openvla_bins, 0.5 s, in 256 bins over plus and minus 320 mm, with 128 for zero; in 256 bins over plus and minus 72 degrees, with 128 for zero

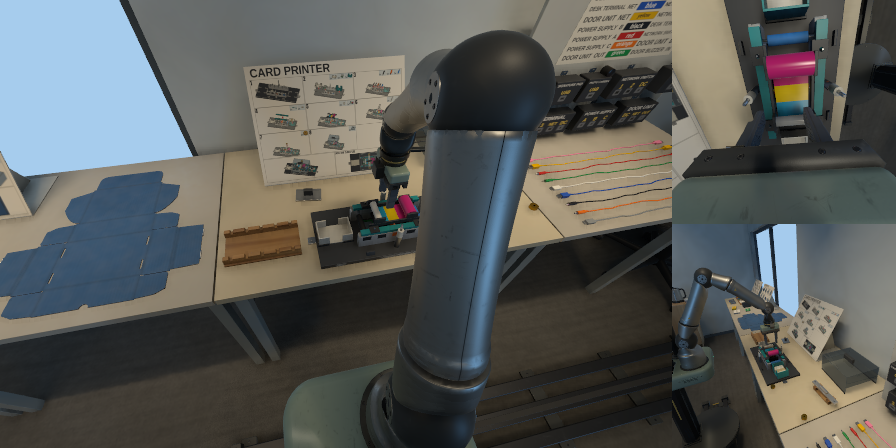R 136 -77 768, 0 64 77, 19 76 -63, 55. Base. Head -11 50. Camera 671, 0 -64 -77

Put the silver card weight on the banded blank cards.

106 119 137 128 130 131 65 128 128 128 128 128
